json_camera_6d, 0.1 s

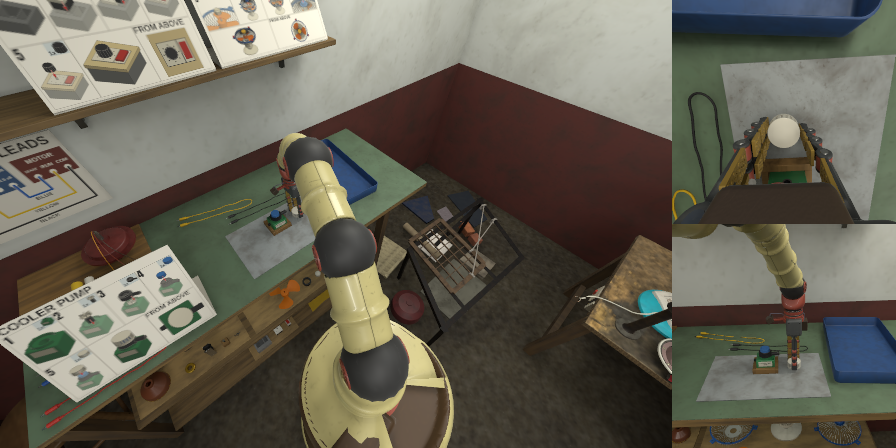R -178 -63 1194, 0 62 78, 63 61 -49, 47. Camera 926, 0 -62 -78
{"arm": {"position": [-0.178, -0.063, 1.194], "rotation": [0.780, -0.491, 0.387, 0.625, 0.610, -0.486], "gripper": 0.047}}

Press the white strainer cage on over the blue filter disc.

{"arm": {"position": [-0.178, -0.070, 1.187], "rotation": [0.780, -0.491, 0.387, 0.625, 0.611, -0.485], "gripper": 0.038}}
